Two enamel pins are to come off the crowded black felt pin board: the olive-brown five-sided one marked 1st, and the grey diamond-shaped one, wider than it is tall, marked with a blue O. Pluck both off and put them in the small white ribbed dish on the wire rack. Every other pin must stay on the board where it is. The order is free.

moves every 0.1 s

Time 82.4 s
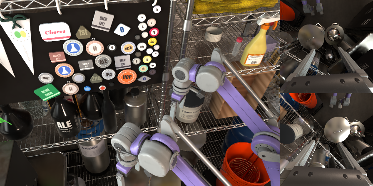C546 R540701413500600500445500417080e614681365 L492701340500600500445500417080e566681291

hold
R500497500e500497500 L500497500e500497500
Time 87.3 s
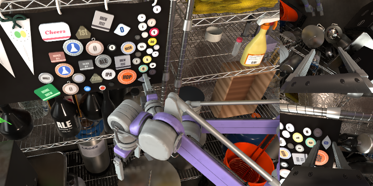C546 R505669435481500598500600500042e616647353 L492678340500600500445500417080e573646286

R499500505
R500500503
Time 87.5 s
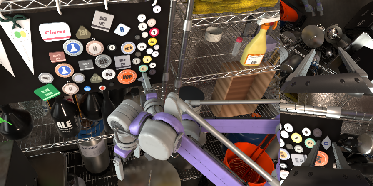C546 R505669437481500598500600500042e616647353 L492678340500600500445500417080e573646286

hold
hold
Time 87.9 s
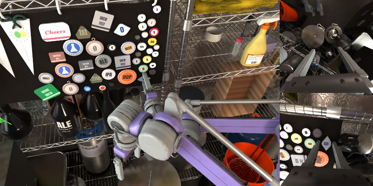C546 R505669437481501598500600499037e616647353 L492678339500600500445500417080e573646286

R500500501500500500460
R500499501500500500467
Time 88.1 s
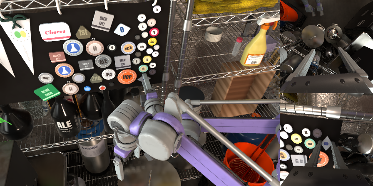C546 R505669437481500598500600500033e616647353 L492678339500600500445500417080e573646286

R500500501500500500500
hold
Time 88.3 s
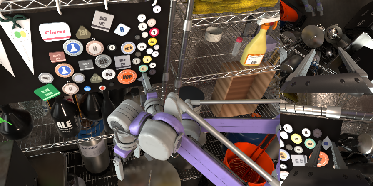C546 R505669437480500598500600500033e616647353 L492678339500600500445500417080e573646286

R500500499
R501500495
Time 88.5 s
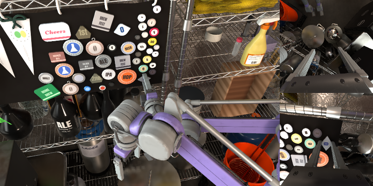C546 R505669436481500598500600500033e616647353 L492678340500600500445500417080e573646286

R502500490500500499500
R504500485499500496500
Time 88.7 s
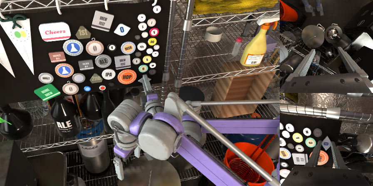C546 R505669434481501598501600499033e617647353 L492678340500600500445500417080e573646286

R511500481497501492500
R520500478496502488500
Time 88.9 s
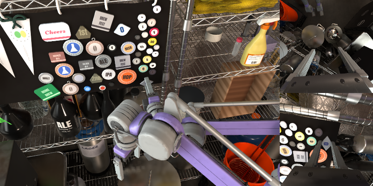C546 R508669430482505598508600497033e619646351 L492678340500600500445500417080e573646286

R533500479495504485500
R546500484495505483500
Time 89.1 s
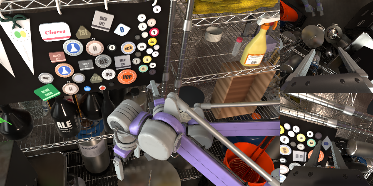C546 R516669425485511598520598493033e625644350 L492678339500600500445500417080e573646286

R555499491494505482500
R560499499494506481500
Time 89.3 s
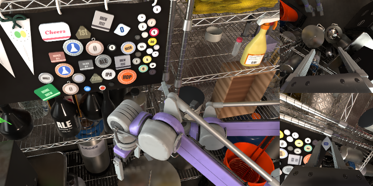C546 R529669423490517598533594487033e634642348 L492678339500600500445500417080e573646286

R561498508494506481500
R559497516495506482500
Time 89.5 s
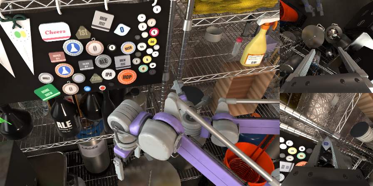C546 R542669426497522598545587482033e643641347 L492678339500600500445500417080e573646286

R556497524495506482500
R552497531495506481500
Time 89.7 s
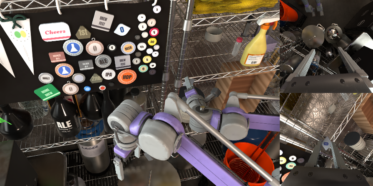C546 R554668431505525597556579476033e650641345 L492678339500600500445500417080e573646286

R547496538496505482500
R541496544496504483500
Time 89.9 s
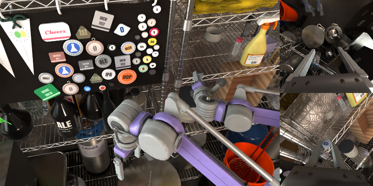C546 R564667440511528595565570472033e653642343 L492678339500600500445500417080e573646286

R535495548496503483500
R531494551497503483500
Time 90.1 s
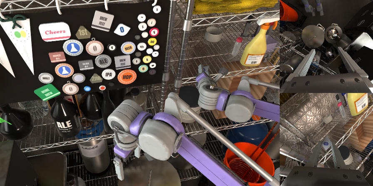C546 R572666451517529594573560468033e652642341 L492678339500600500445500417080e573646286

R527494553497502484500
R524495555497502485500
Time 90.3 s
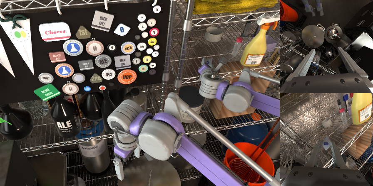C546 R578665462522529593579550465033e648641342 L492678339500600500445500417080e573646286

R522495556497502485500
R520495557497501485500
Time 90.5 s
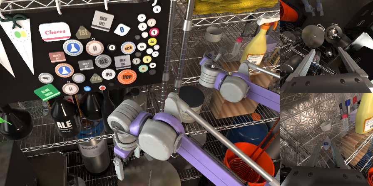C546 R583664475527529592584540463033e643641345 L492678339500600500445500417080e573646286

R518494557497502485500
R517494557497503485500
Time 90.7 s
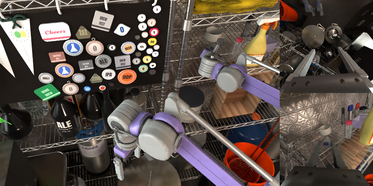C546 R587663487532528591587529460033e637642350 L492678339500600500445500417080e573646286

R515494557497503485500
R512494556497503485500
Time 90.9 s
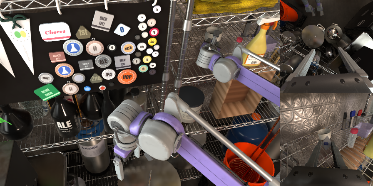C546 R590661499537527589589518457033e632644358 L492678339500600500445500417080e573646286

R509495550497503486500
R506496542498503488500
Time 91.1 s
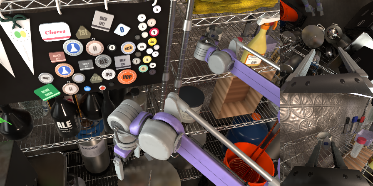C546 R592660509542525587589508455033e626647367 L492678340500600500445500417080e573646286

R504496532499503491500
R502497522499502494500
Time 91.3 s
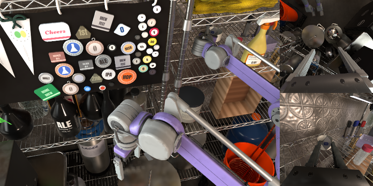C546 R593660515545524586588502453033e623650374 L492678340500600500445500417080e573646286

R502498513499501496500
hold
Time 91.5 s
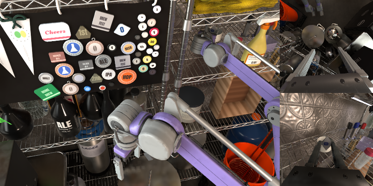C546 R594659518547523585588500452033e621652377 L492678340500600500445500417080e573646286

R499500501
R499500500
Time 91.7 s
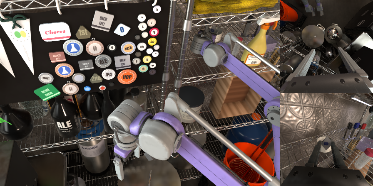C546 R593659518546523586588500452033e621652377 L492678339500600500445500417080e573646286

hold
R502500503
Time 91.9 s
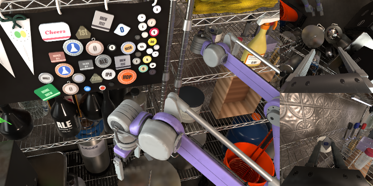C546 R593659518546523586588500452033e621652378 L492678340500600500445500417080e573646286

R504500510
R508499517499500501500
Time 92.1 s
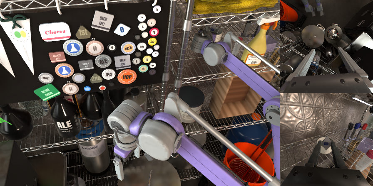C546 R595659521546523585588500452033e621652379 L492678339500600500445500417080e573646286

R511499524497500502500
R513500528497500502500
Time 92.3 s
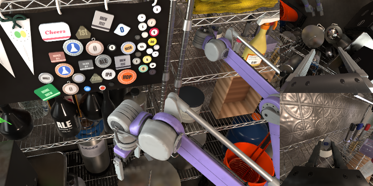C546 R597659526546527585588500452033e620655383 L492678339500600500445500417080e573646286

R514501529497500502500
R513505527494500503500
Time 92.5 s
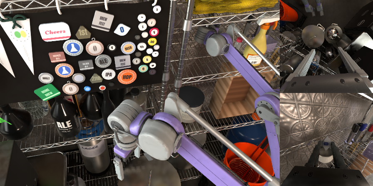C546 R600659532546530584588500452033e619658388 L492678340500600500445500417080e573646286

R511512522491500505500
R507518515490500506500
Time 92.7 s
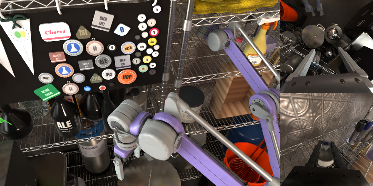C546 R603663537545538581588500452033e618664395 L492678340500600500445500417080e573646286

R504520507491500505500
R502519502492500504500
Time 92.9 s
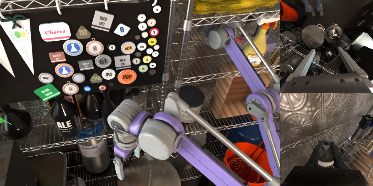C546 R603667538543545578588500452033e618667399 L492678340500600500445500417080e573646286

R500515500494499503500
R499511500
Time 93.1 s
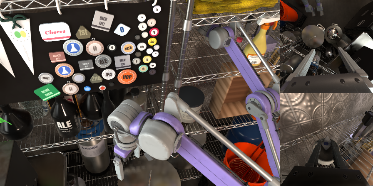C546 R603670538542548577588500452033e618668401 L492678340500600500445500417080e573646286

R500509500498500501500
R500506499
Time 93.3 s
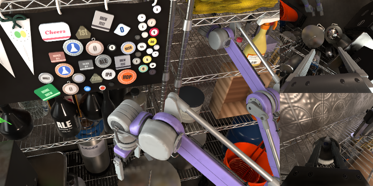C546 R603672538542549576588500452033e618668400 L492678340500600500445500417080e573646286

hold
hold
R500500500
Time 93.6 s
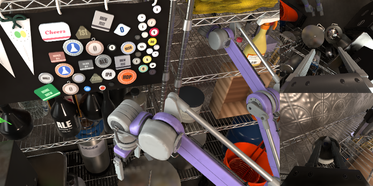C546 R603672538542550576588500452033e618668400 L492678339500600500445500417080e573646286

hold
R500500500500500500510
R500500500500500500505
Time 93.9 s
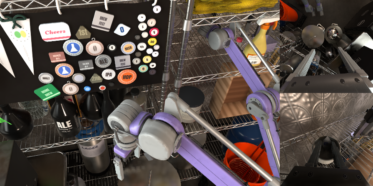C546 R603672538542550576588500452038e618668400 L492678340500600500445500417080e573646286

hold
hold
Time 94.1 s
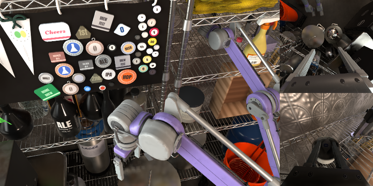C546 R603672538542550576588500452038e618668400 L492678339500600500445500417080e573646286

hold
hold
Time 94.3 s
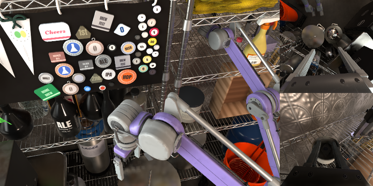C546 R603672538542550576588500452038e618668400 L492678340500600500445500417080e573646286

R500496500
R500491500502500499500
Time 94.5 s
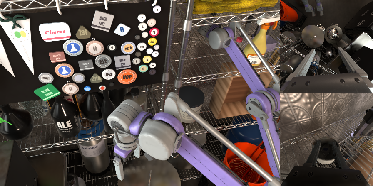C546 R603671538542549576588500452038e618668400 L492678340500600500445500417080e573646286

R500484500505500497500
R499478499508500496500
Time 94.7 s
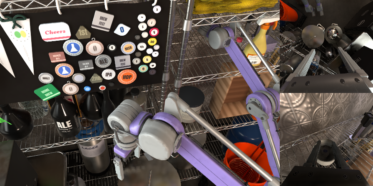C546 R603667538543545579588500452038e618668400 L492678340500600500445500417080e573646286

R497478494511501499500 L498499501500502502500
R494484487513502504500 L494497504500505505500
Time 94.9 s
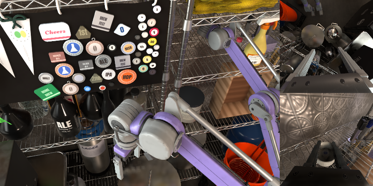C546 R602663536543538582587504451038e618665397 L491677340498600500443499418080e573646286

R490496473512503510500 L489494507500509510500
R487509458507504516500 L483490510500514514500
